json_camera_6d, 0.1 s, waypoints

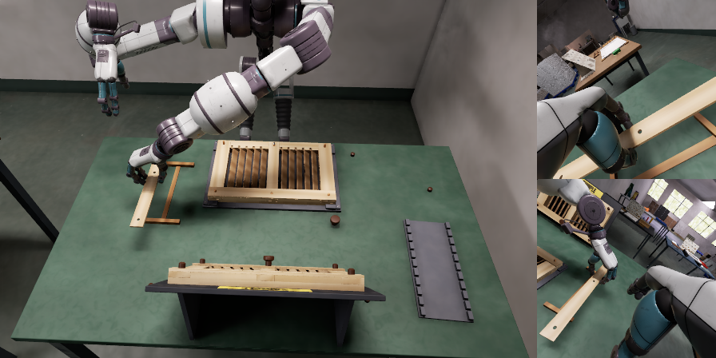R -497 -272 1247, 0 65 76, -4 76 -65, 119, tips 21 -14 152, 30 130 154, 6 130 155. L -387 -1 1246, -3 64 76, 100 6 -1, 35, tips 21 -31 153, 34 -86 155, 9 -86 154. Base. Camera 1055, 0 -65 -76
{"right": {"position": [-0.497, -0.272, 1.247], "rotation": [0.999, 0.033, -0.025, -0.041, 0.762, -0.646], "gripper": 0.119, "thumb": [0.021, -0.014, 0.152], "index": [0.030, 0.130, 0.154], "middle": [0.006, 0.130, 0.155]}, "left": {"position": [-0.387, -0.001, 1.246], "rotation": [0.047, -0.763, 0.644, 0.998, 0.057, -0.006], "gripper": 0.035, "thumb": [0.021, -0.031, 0.153], "index": [0.034, -0.086, 0.155], "middle": [0.009, -0.086, 0.154]}, "base": [0.000, 0.000, 0.000]}

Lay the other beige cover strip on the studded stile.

{"right": {"position": [-0.496, -0.272, 1.247], "rotation": [0.999, 0.030, -0.028, -0.041, 0.763, -0.645], "gripper": 0.119, "thumb": [0.021, -0.013, 0.152], "index": [0.030, 0.130, 0.154], "middle": [0.006, 0.130, 0.155]}, "left": {"position": [-0.384, -0.004, 1.248], "rotation": [0.036, -0.762, 0.647, 0.999, 0.048, 0.001], "gripper": 0.020, "thumb": [0.023, -0.049, 0.148], "index": [0.033, -0.076, 0.152], "middle": [0.008, -0.078, 0.152]}, "base": [0.000, 0.000, 0.000]}
